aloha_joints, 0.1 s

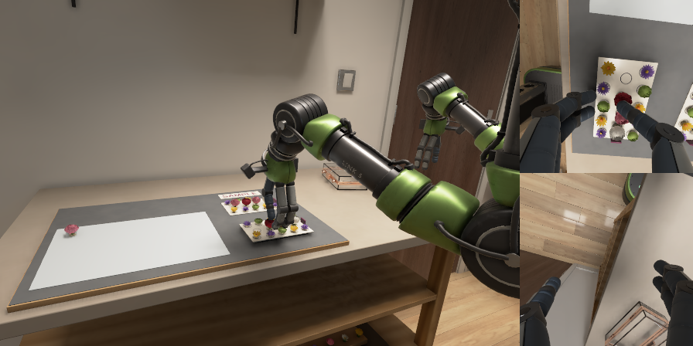R joints -5 16 106 -38 -103 -125, 559 -247 123, -1 0 -100, -42 91 0, 123, tips 0 -71 145, 12 70 146, -12 70 146. L joints 26 -11 127 15 -78 159, 413 351 62, 0 0 -100, 100 5 0, 27, tips 0 22 145, 12 -21 147, -12 -22 147. Torso joints 627. Base. Camera -140 607 337, 90 -35 -28, -35 -94 4
[0.455, -0.196, 2.208, 0.265, -1.362, 2.771, 0.21, 0.000, 0.022, 0.145, 0.012, -0.021, 0.147, -0.012, -0.022, 0.147, -0.083, 0.279, 1.850, -0.666, -1.795, -2.188, 0.98, 0.000, -0.071, 0.145, 0.012, 0.070, 0.146, -0.012, 0.070, 0.146, 0.627, 0.000, 0.000, 0.000]

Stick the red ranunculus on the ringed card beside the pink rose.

[0.454, -0.184, 2.228, 0.262, -1.395, 2.780, 0.22, 0.000, 0.023, 0.146, 0.012, -0.022, 0.147, -0.012, -0.022, 0.147, -0.083, 0.279, 1.851, -0.666, -1.795, -2.188, 0.98, 0.000, -0.071, 0.145, 0.012, 0.070, 0.147, -0.012, 0.070, 0.147, 0.626, 0.000, 0.000, 0.000]
